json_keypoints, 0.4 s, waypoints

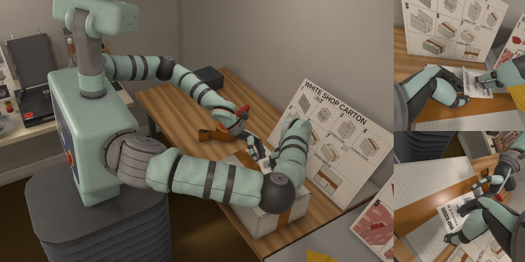R 526 -237 149, 23 -34 -91, -13 92 -38, 55, tips 13 6 104, 18 73 105, 3 73 105. L 499 -141 145, -18 -85 -49, -86 -10 50, 19, tips 12 -23 104, 17 -55 106, 3 -55 105. Base. Camera -117 -811 997, 38 67 -64, 87 -49 0
{"right": {"points": [498.5, -195.9, 258.4, 530.4, -271.2, 163.0, 520.7, -202.7, 134.9], "thumb": [12.6, 5.7, 104.5], "index": [18.0, 73.2, 105.3], "middle": [3.4, 72.7, 105.2]}, "left": {"points": [520.8, -38.6, 204.4, 482.0, -142.6, 154.8, 515.7, -138.6, 135.4], "thumb": [12.4, -23.1, 104.2], "index": [17.1, -54.7, 105.7], "middle": [2.9, -54.8, 105.1]}, "base": [0.0, 0.0, 0.000]}

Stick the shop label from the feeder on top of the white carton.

{"right": {"points": [498.7, -189.8, 245.5, 530.7, -264.9, 150.0, 521.0, -196.4, 122.0], "thumb": [12.7, 5.7, 104.5], "index": [17.9, 73.3, 105.0], "middle": [3.3, 72.3, 105.2]}, "left": {"points": [520.5, -43.6, 203.2, 481.5, -147.6, 153.6, 515.5, -143.6, 134.0], "thumb": [12.6, -22.7, 104.1], "index": [17.9, -55.2, 105.2], "middle": [2.8, -54.7, 105.1]}}
